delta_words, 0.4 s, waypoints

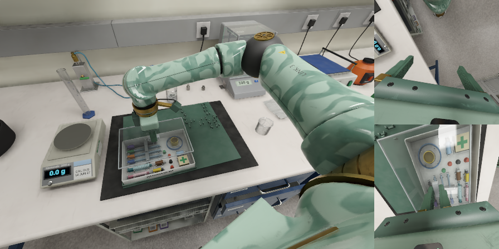R -116 421 338, 0 100 0, 27 0 -96, 13. L -462 271 -67, 1 100 0, -38 0 -92, 110. Base. Camera 508, 0 73 68, 100 0 0

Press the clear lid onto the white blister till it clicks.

R right 9 down 6 near 33 tipright 1 close 13 L right 0 tipaway 0 B500500500
